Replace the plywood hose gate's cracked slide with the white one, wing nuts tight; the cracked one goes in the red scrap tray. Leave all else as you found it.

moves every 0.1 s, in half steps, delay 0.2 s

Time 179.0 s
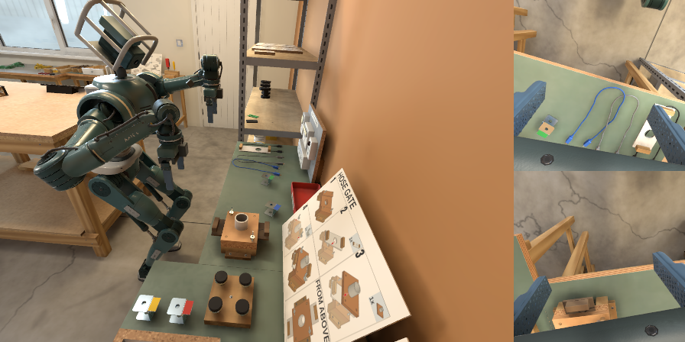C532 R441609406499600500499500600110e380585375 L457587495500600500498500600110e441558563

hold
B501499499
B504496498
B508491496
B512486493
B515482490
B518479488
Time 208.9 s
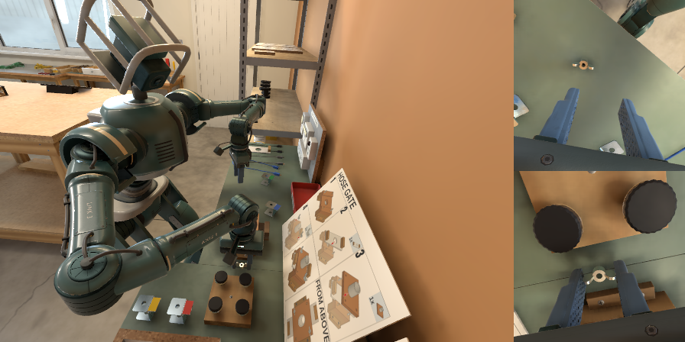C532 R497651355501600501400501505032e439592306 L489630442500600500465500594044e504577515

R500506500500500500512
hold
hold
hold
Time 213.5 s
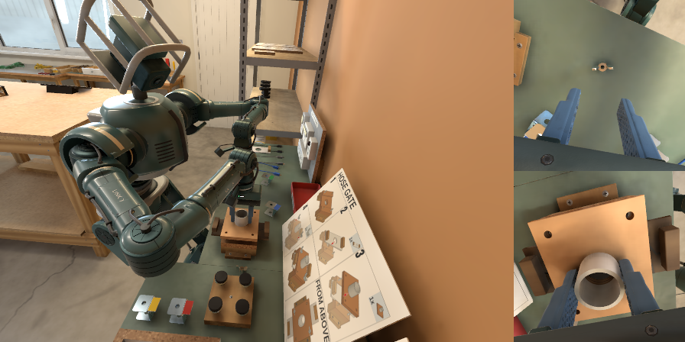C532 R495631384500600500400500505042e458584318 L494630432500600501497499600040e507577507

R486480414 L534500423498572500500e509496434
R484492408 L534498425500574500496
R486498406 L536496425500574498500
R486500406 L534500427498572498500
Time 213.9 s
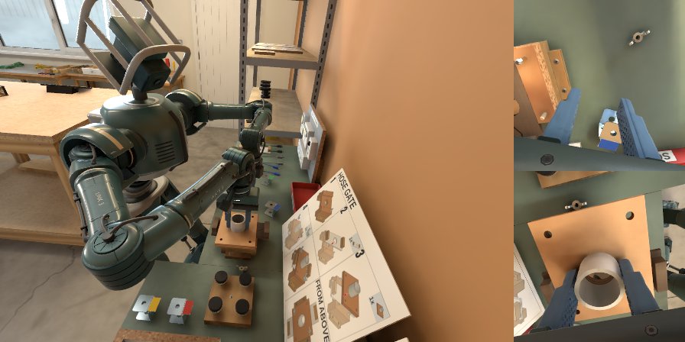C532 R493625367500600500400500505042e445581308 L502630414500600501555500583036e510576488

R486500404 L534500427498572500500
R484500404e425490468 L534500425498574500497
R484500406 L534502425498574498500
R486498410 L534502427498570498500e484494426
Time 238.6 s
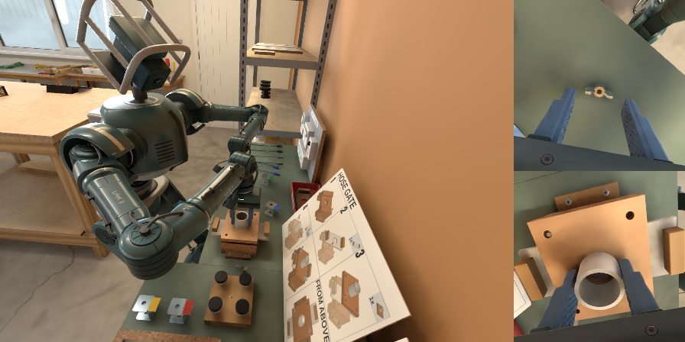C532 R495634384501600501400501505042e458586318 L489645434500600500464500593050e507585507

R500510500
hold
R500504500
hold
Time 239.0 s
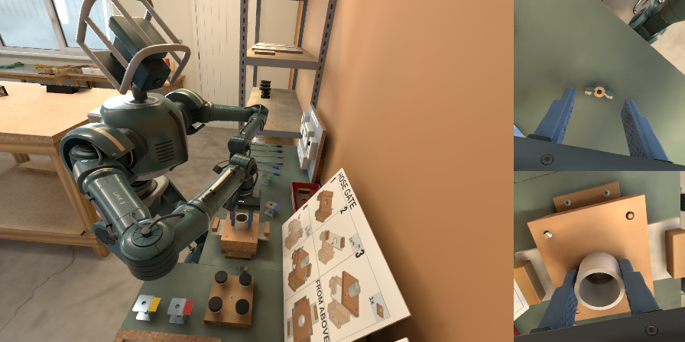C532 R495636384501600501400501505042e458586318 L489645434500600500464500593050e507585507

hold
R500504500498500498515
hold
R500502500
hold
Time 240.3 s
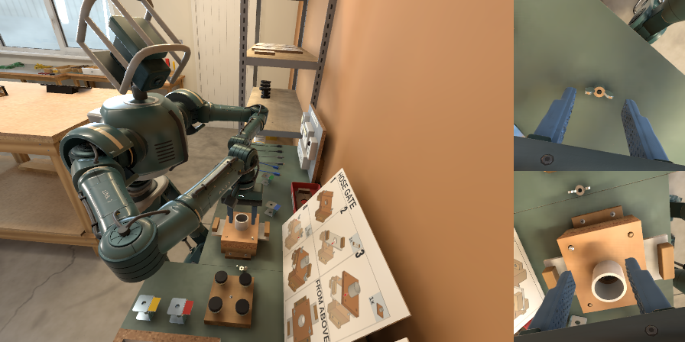C532 R496624371501600500400501506053e450581311 L489645434500600500464500593050e507585507

R506550428e455512473
R503574452
R503578474498500500500
R500570490
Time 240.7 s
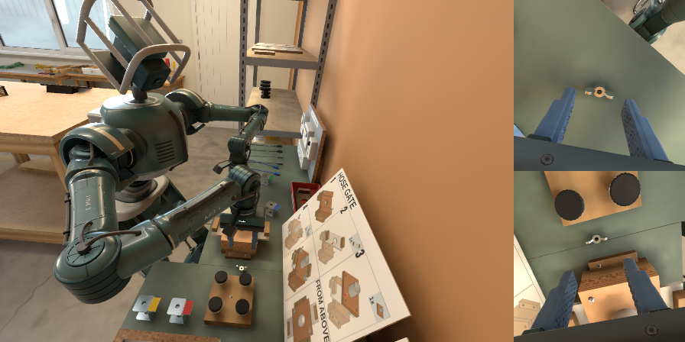C532 R497634356500600500400500508051e441584306 L489645434500600500464500593050e507585507

R500546498
R500520500
hold
hold
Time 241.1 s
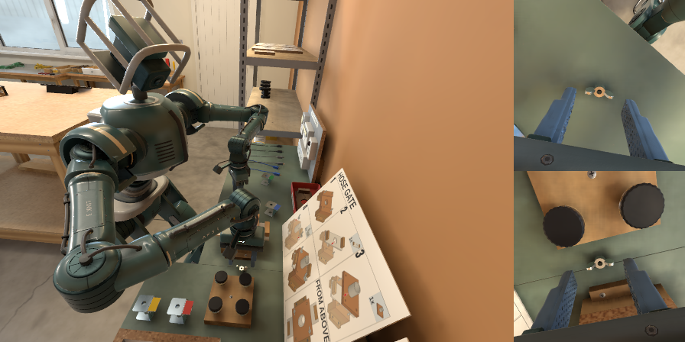C532 R497645355500600500400500508051e440588306 L489645434500600500464500593050e507585507

R500516502500502500500
R500530502
R498532500
R500526500
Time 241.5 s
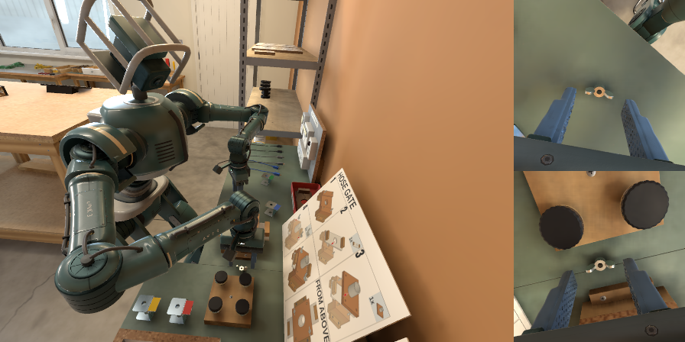C532 R497647355500600500400500508051e440589306 L489645434500600500464500593050e507585507

R500514500
R500504500
hold
R500500500500500500460
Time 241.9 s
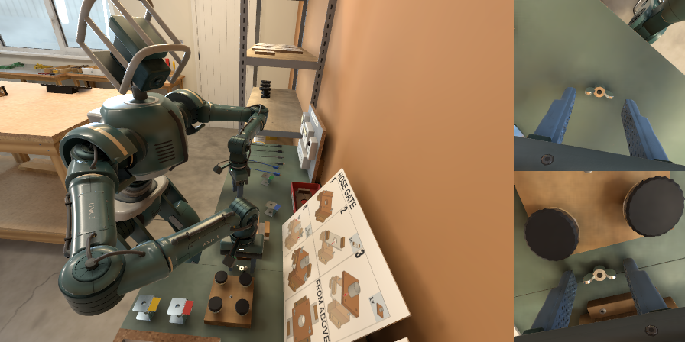C532 R497652355500600500400500508051e440591306 L489645434500600500464500593050e507585507

R500500500500500500460
R500500500500500500460
R500500500500500500460
hold
hold
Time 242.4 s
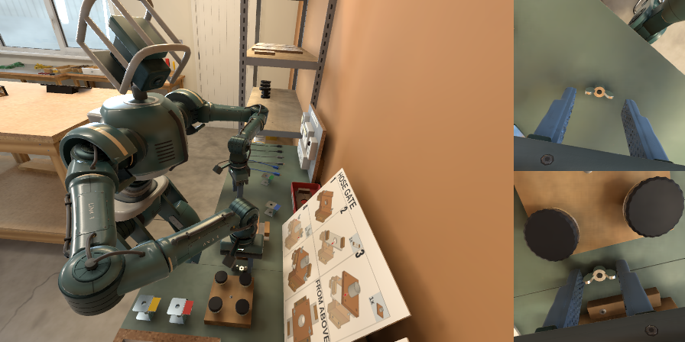C532 R497652355500600500400500508032e440591306 L489645434500600500464500593050e507585507

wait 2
R500478500
R500454500
R502430504500496500500
R504420510500490500500e514464502
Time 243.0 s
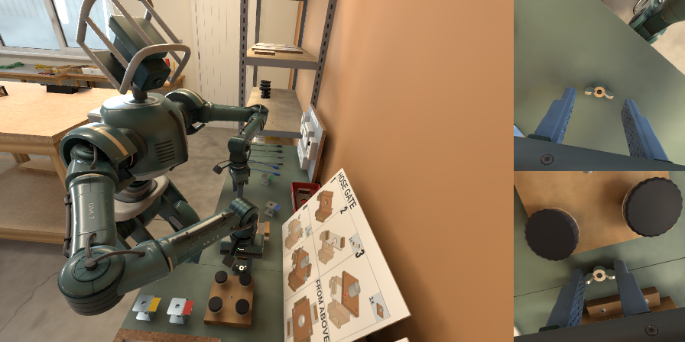C532 R497650355500600500400500508032e440591306 L489645434500600500464500593050e507585507

R511424524500474500500
R517438540500458500500
R523464555500446500500
R525488559500440500500
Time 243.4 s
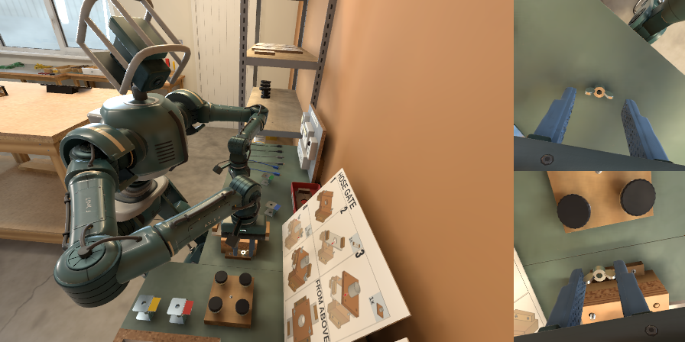C532 R499633359500600500400500495032e445583308 L489645434500600500464500593050e507585507

R523504549500448500500
R517510536500462498500
R508508520500478498500
hold
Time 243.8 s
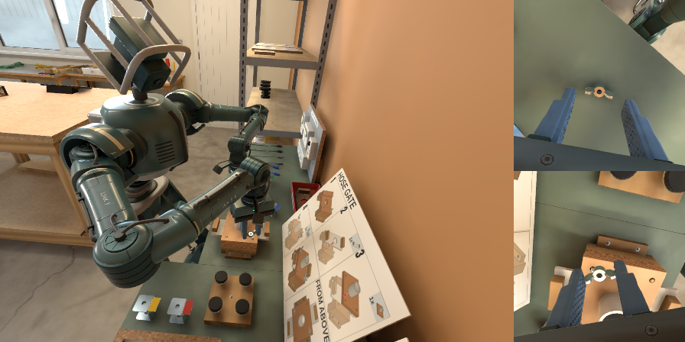C532 R504630370500600500410500456032e454583314 L489645434500600500464500593050e507585507

hold
hold
R500512500
R500524500
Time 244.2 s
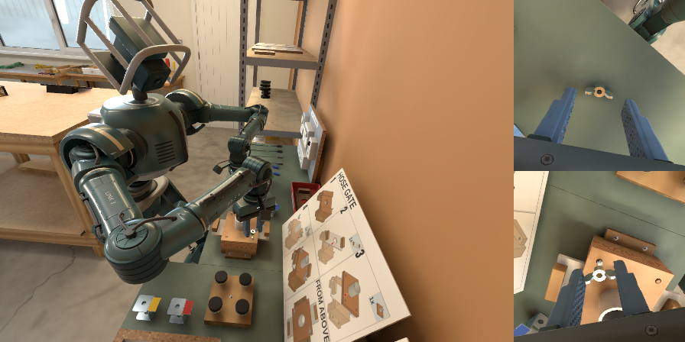C532 R504631371501600500413501450032e454584315 L489645434500600500464500593050e507585507

R500526500
R500522500500508500500
R500512500500544500500e500498500
R500506500500584500500
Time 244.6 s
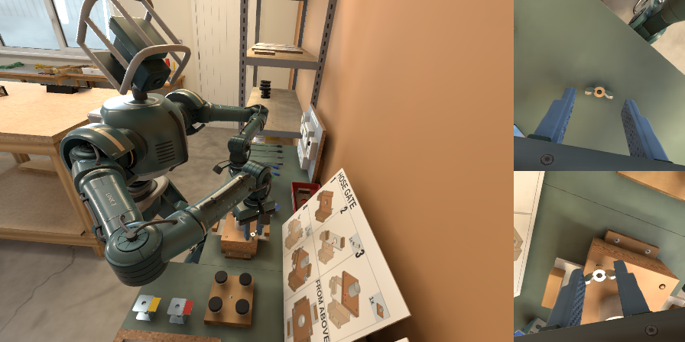C532 R504635372501600500413501451032e454586315 L489645434500600500464500593050e507585507

R500506500500604500500
R500506500502606500500
R500506500502608500500
R500506500500608500500
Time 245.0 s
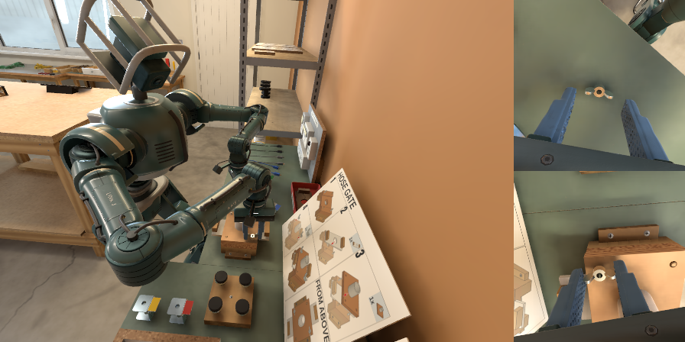C532 R504636371501600499401501510032e454586315 L489645434500600500464500593050e507585507

R502506500500608502500
R502506500502600500500e500506502
R502506500502564500500
hold
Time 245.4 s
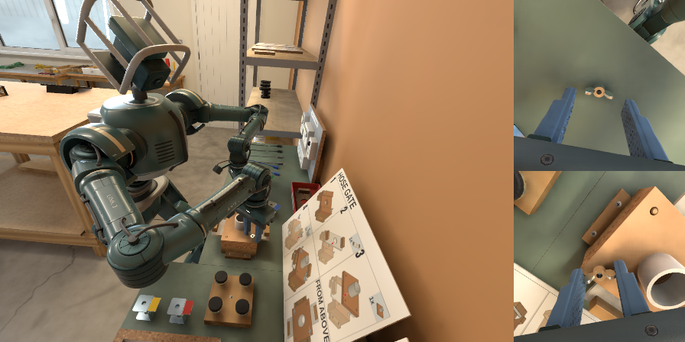C532 R504636371500600499437501578032e454588315 L489645434500600500464500593050e507585507

hold
hold
R502506500500502500515
R502506500500502500508
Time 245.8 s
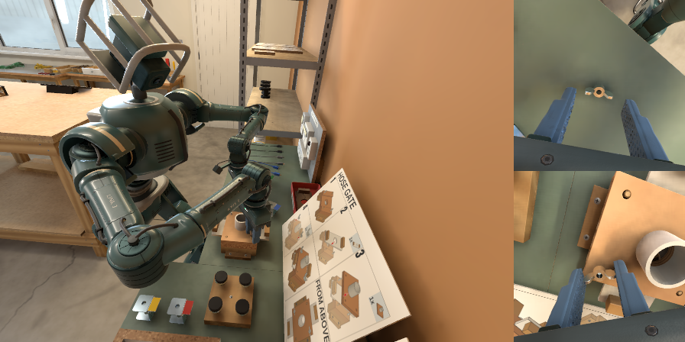C532 R504636372501600499453501588032e454588315 L489645434500600500464500593050e507585507

hold
hold
R506498504
R518498510
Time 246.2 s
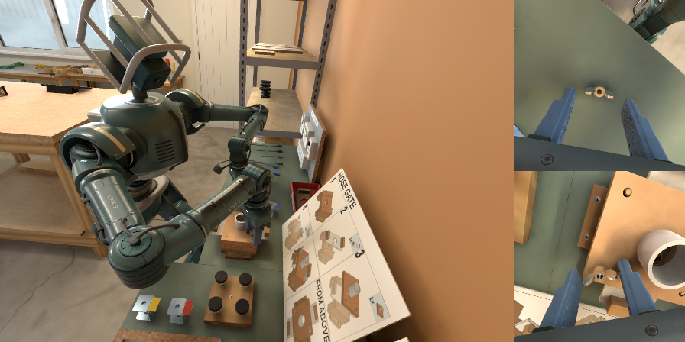C532 R505636372501600499454501589040e454588315 L489645434500600500464500593050e507585507

R526498509
R528498497
R526498485
R523500477502500500500
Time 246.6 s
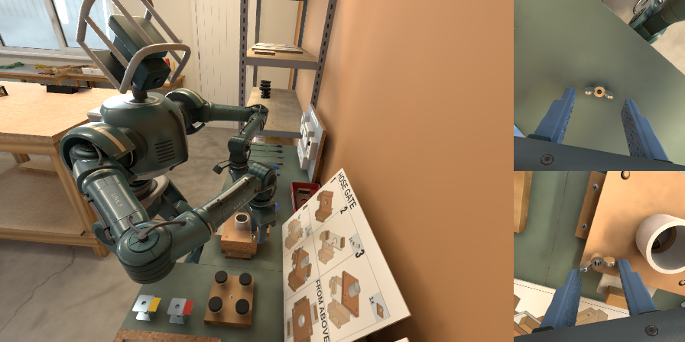C532 R509636373500600499454501589040e457588317 L489645434500600500464500593050e507585507

R515500470
R507500462
R487500462
R459500463
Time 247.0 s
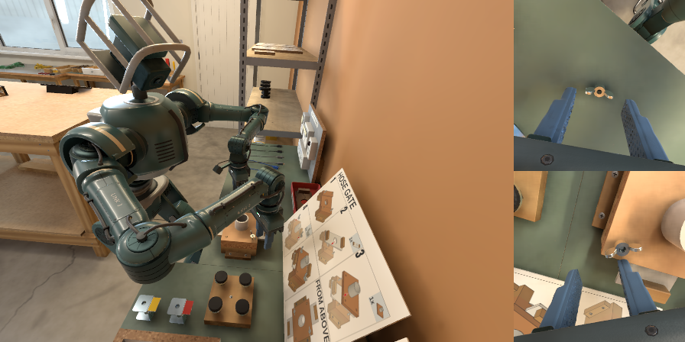C532 R513636367500600500454500589040e456588317 L489645434500600500464500593050e507585507

R446500479
R452500501e476494481
R469500525
R485500538
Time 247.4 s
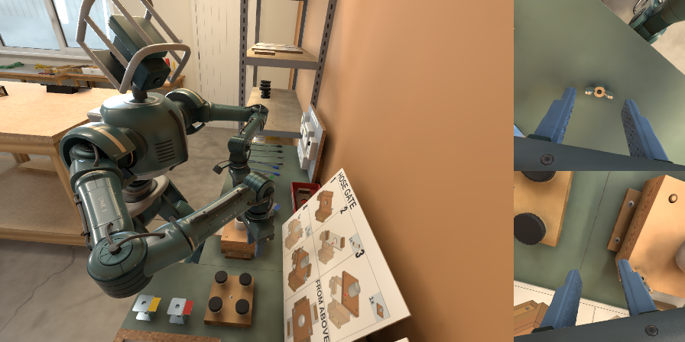C532 R505636361501600500454500589039e449588311 L489645434500600500464500593050e507585507

R507500542500498502500
R539500541
R555500525
R550500499
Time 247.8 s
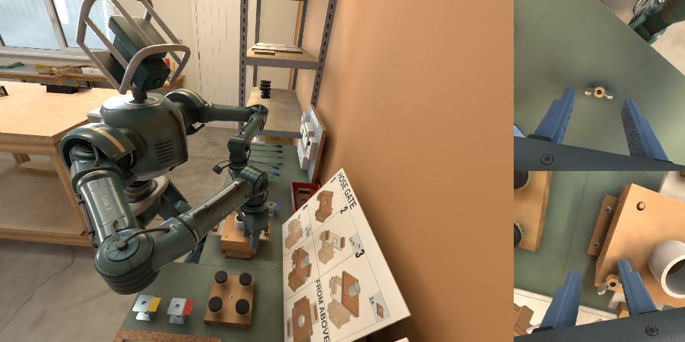C532 R505636369500600500453500588040e454588315 L489645434500600500464500593050e507585507

R531500475
R515498462
R493500458
R461500459
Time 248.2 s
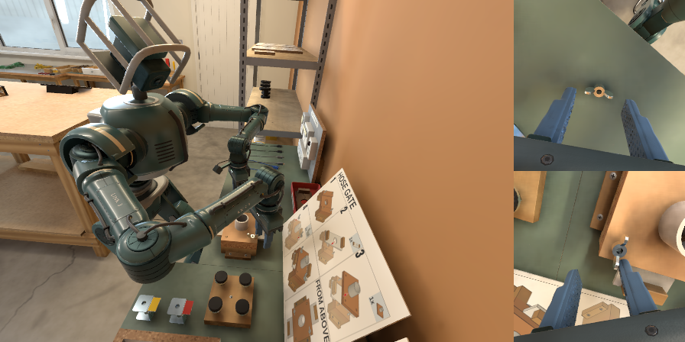C532 R513636367500600500453500588040e456587317 L489645434500600500464500593050e507585507

R445500477
R450500501
R467502525
R485502538
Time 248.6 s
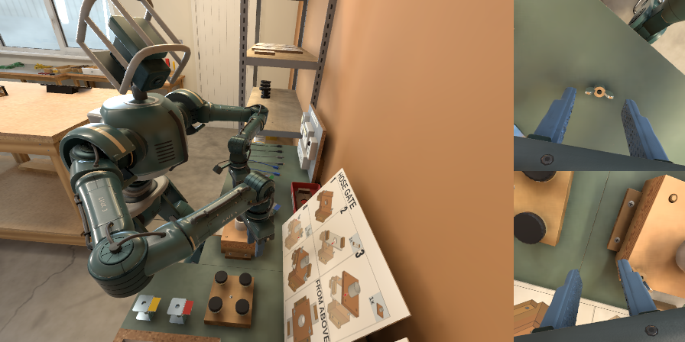C532 R505636361500600500453500589039e449588311 L489645434500600500464500593050e507585507

R509500542e531494523
R539500541
R555500525
R550498499
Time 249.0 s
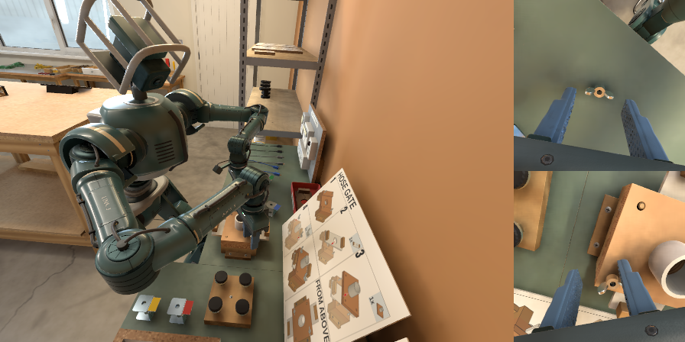C532 R504636368500600500453500588040e451588313 L489645434500600500464500593050e507585507

R531498475
R515500460
R491500458
R459500459
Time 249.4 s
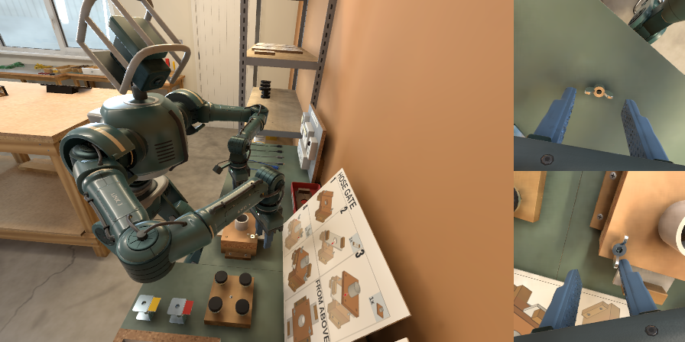C532 R512636368500600500453500588040e457587317 L489645434500600500464500593050e507585507

R453500471
R472500485
hold
R500502500
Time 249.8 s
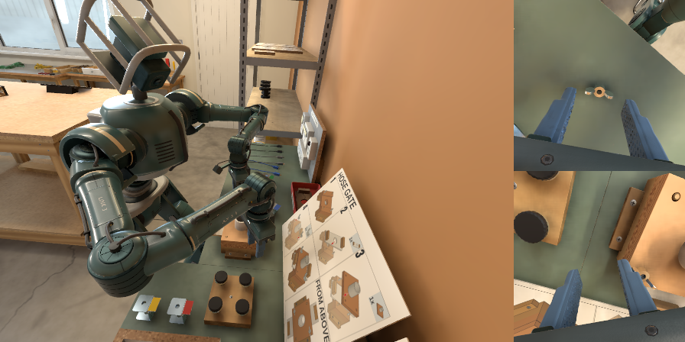C532 R506636360500600500453500588040e449587311 L489645434500600500464500593050e507585507

hold
R492500506
R478500518
R475500529
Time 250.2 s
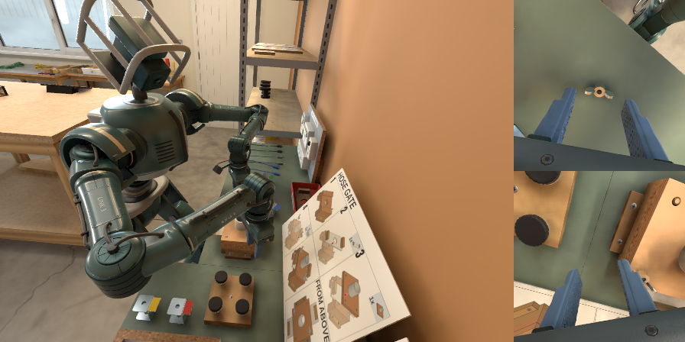C532 R505636361500600500453500588039e448587311 L489645434500600500464500593050e507585507

R485500540
R509500544
R539500543
R553500523
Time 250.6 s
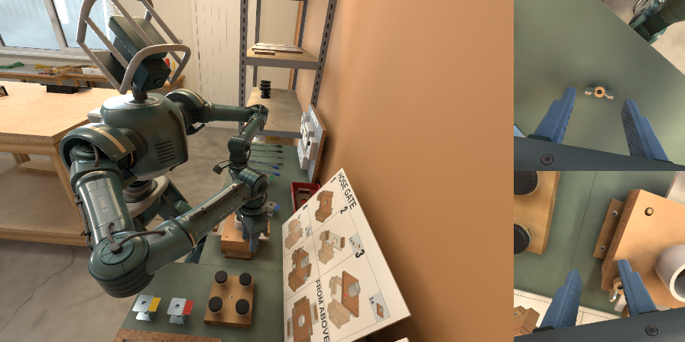C532 R503636368500600500453500588039e451588313 L489645434500600500464500593050e507585507

R548500497
R531500475
R517498462
R493498456e477490477
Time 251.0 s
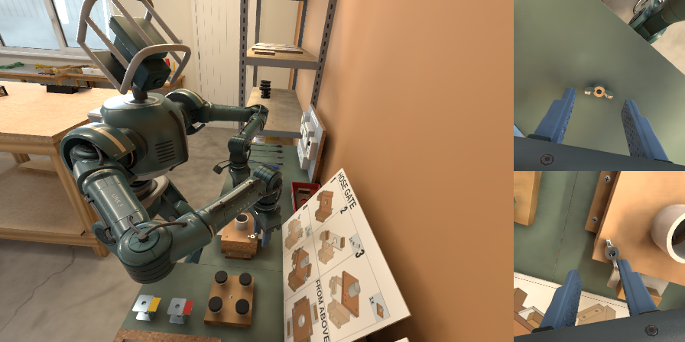C532 R511636370499600500453500588040e457588317 L489645434500600500464500593050e507585507

R459500459
R445500477
R450500501
R467500525
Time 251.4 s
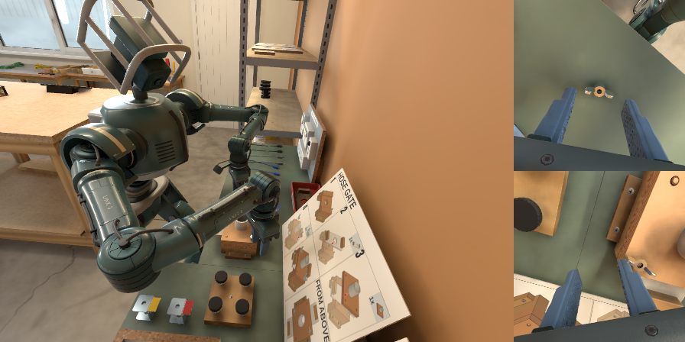C532 R506636361500600500453500588040e449587311 L489645434500600500464500593050e507585507

R483502540
R503502540
R529500533
R529502523
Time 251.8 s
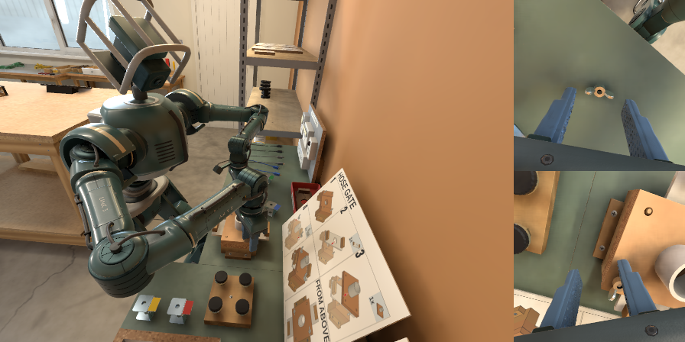C532 R502636367500600500453500588039e451588312 L489645434500600500464500593050e507585507

R508504518
R490506512
hold
hold
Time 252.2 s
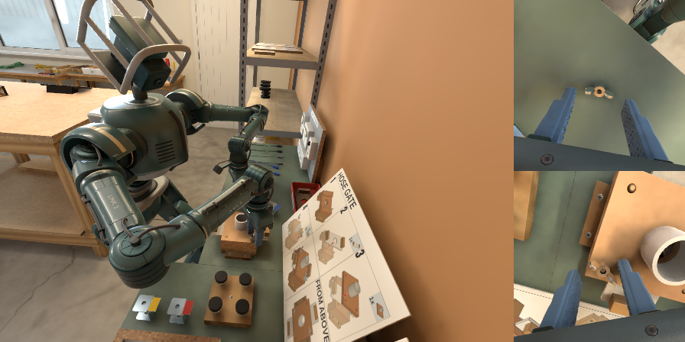C532 R505637371500600500453500588040e454588315 L489645434500600500464500593050e507585507

hold
R500500500500500500460
hold
hold
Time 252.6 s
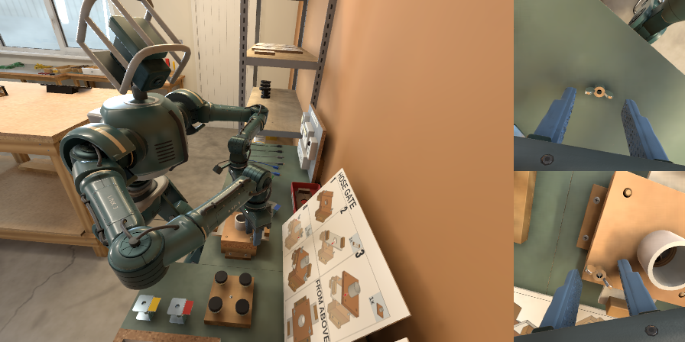C532 R505637372500600500453500588038e454589315 L489645434500600500464500593050e507585507

hold
R500500498
hold
R500500498500522500500
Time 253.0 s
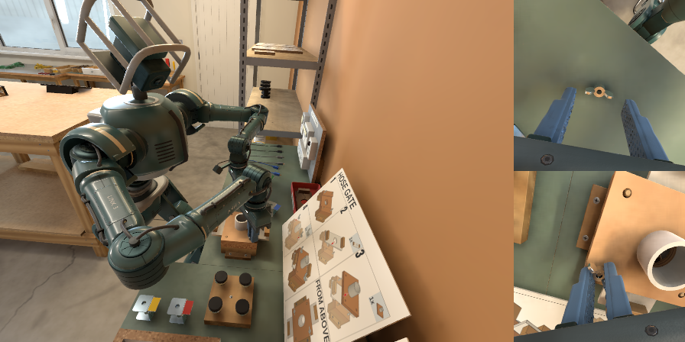C532 R504637372500600500453500588012e454589315 L489645434500600500464500593050e507585507

R500500498500560500500
R500500498500586502500e500500500
R500500500500596502500
R500500500500598500500
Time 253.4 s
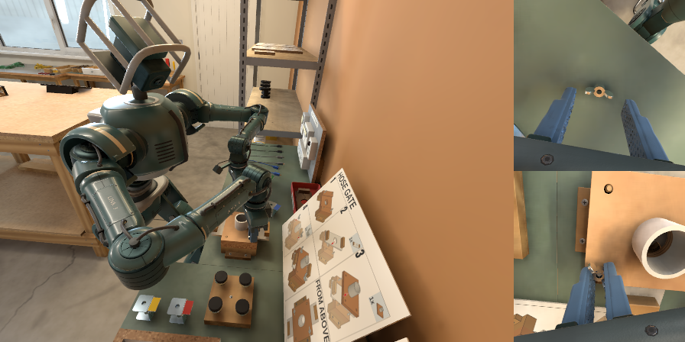C532 R504637372500600500480500598012e454589315 L489645434500600500464500593050e507585507

R500500500500598500500
R500500500500596502500
R500500500502598500500e500500500
R500500500502600500500
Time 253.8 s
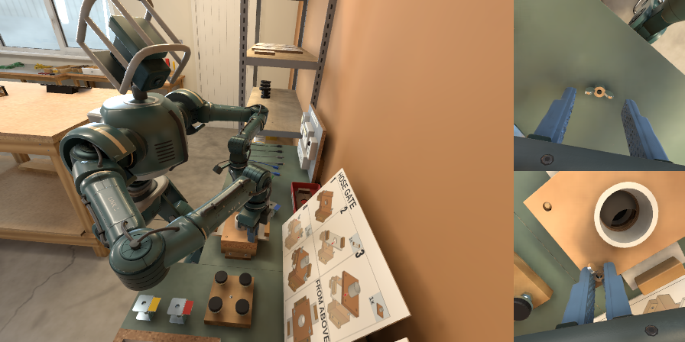C532 R504637372500600500550500587012e454590316 L489645434500600500464500593050e507585507

R500500500500600500500
R500500500500592500500
R500500500502580500500
R500500500502558500500
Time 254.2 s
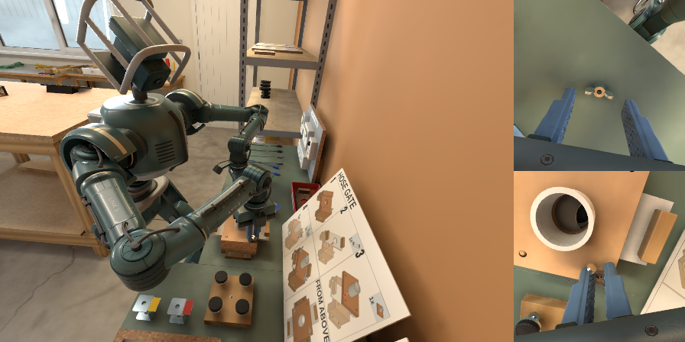C532 R504637372500600500596500528012e454591316 L489645434500600500464500593050e507585507

hold
R500500500500514500500
hold
hold
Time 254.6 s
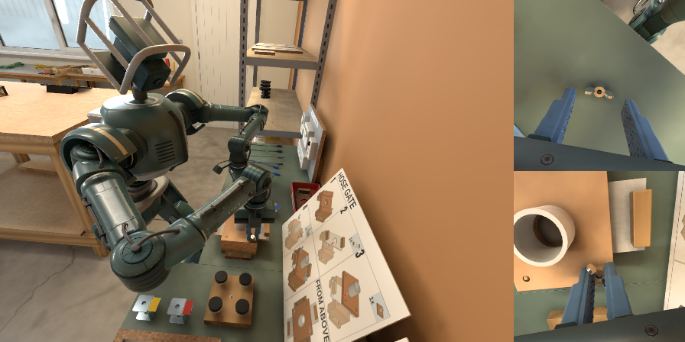C532 R504637372500600500600500507013e454592316 L489645434500600500464500593050e507585507

L500516500500498500500
L500532498500496500500
L498534498
L500524500
L500514500
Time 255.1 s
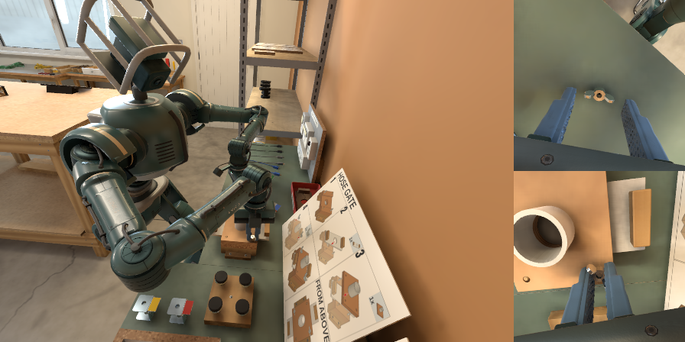C532 R504637372500600500600500506013e454592316 L489648434500600500463500593050e506587507

hold
hold
R500500500500506500531 L500500500500500500460
L500500500500500500460
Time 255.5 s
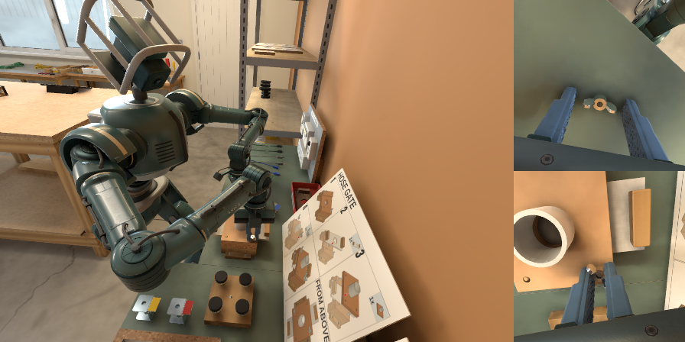C532 R504637372500600500600500506013e454592316 L489652434500600500462500593050e506589507

L500500500500500500460
L500500500500500500460
hold
hold
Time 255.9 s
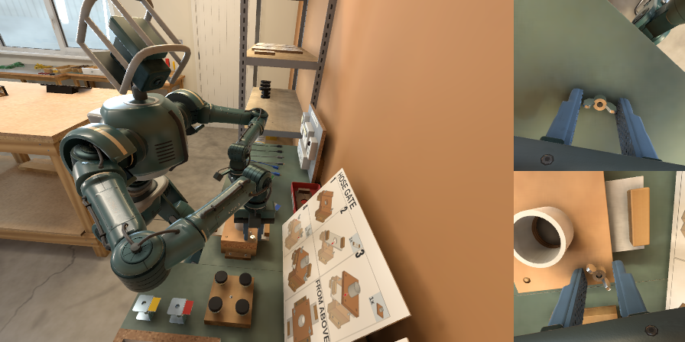C532 R504637371500600500600500504033e454592316 L489652434500600500462500593033e506589507

hold
hold
R500478500 L500476500
R498452498 L500450500
R494432486 L498428494
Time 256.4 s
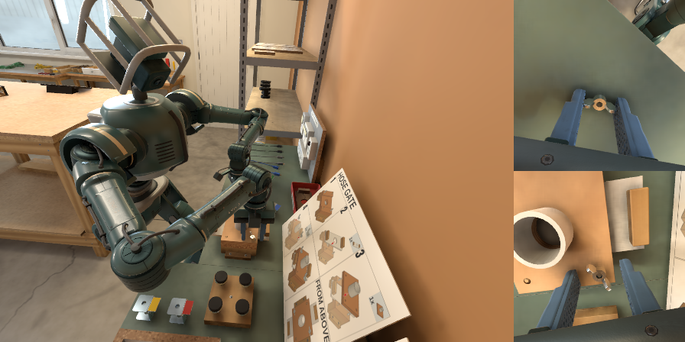C532 R504637372500600500600500503044e454592316 L489651434500600500462500593032e506589507

R485428470e482450478 L498418482
R475442449e459448461 L497426458
R466462431e439468453 L495444436
R462482421 L494468418
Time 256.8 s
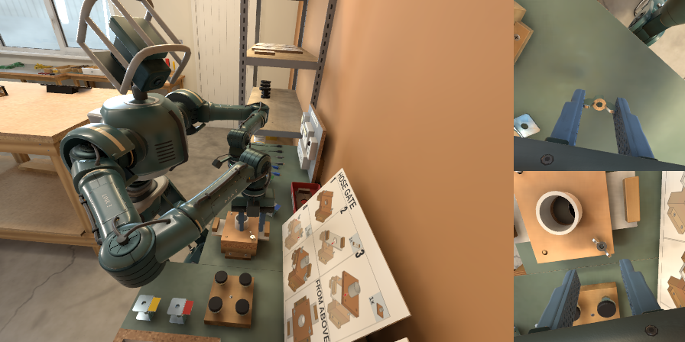C532 R502622367500600500600500503044e453585314 L489636431500600500462500593032e507582505

R460492417 L494486408
R460496417 L494496406
R460498421 L494502410
R467498433 L494508424
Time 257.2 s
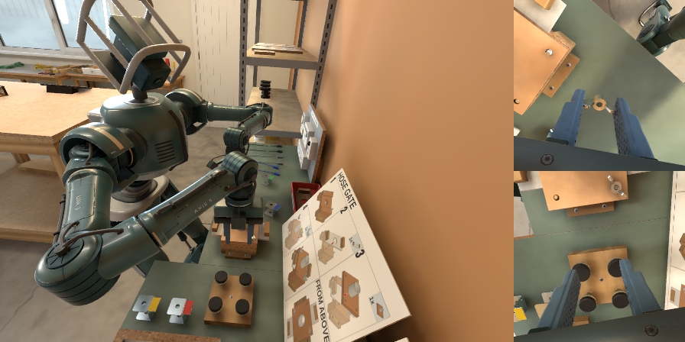C532 R494619350500600500600500503044e439581304 L488629413500600501462499593032e510578487

R475498449 L495510444
R487498474 L499508470
R496498492500500500500
hold
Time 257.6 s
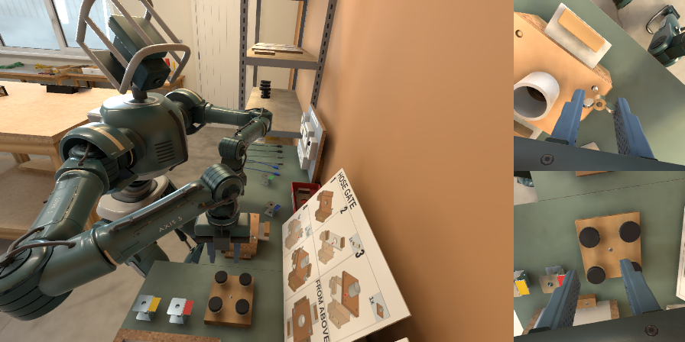C532 R487618336500600500600500503044e424580299 L486631398500600500462500593032e509579469

R500500500
L500502500
L502512500
L502522498e500504500
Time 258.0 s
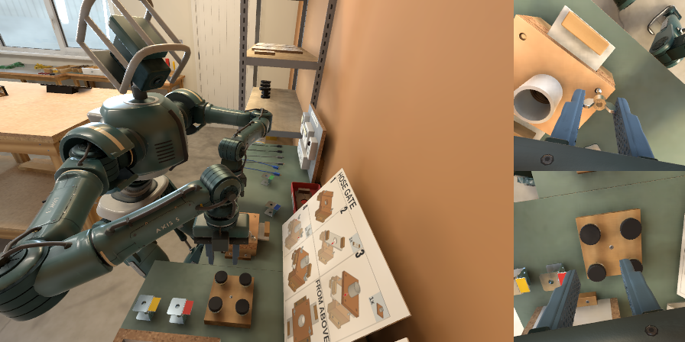C532 R487618336500600500600500503044e424580299 L486631398500600500462500593032e509579469

L500524498
L500518500502506500500
L500510500502544500500
L500504500500584500500
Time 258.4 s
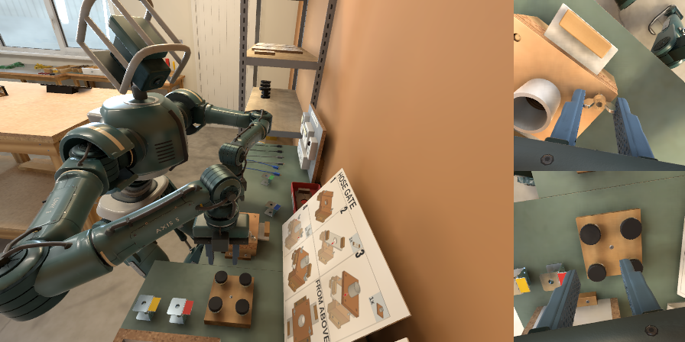C532 R487618336500600500600500503044e424580299 L487636398500600501464499593032e509581469

L502502500500604500500
L502502500500606498500e500496500
L502502500500608498500
L500502500500608498500
